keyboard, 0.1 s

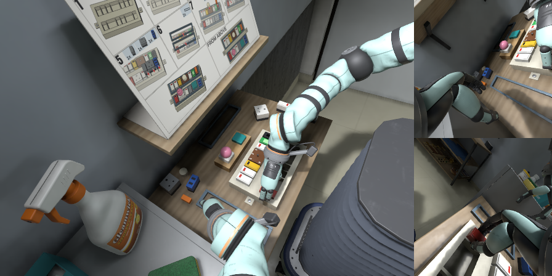R 93 622 266, -1 100 1, -52 0 -86, 19, tips 13 22 104, 18 53 105, 6 53 105. L -47 550 170, 0 100 0, 58 0 -81, 50, tips 13 -8 104, 17 -71 106, 4 -71 105. Base. Camera 671, -11 79 61, 99 14 0

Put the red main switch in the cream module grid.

R> z2 thumb 0 -2 0 index 0 1 0 middle 0 2 0 L> x1
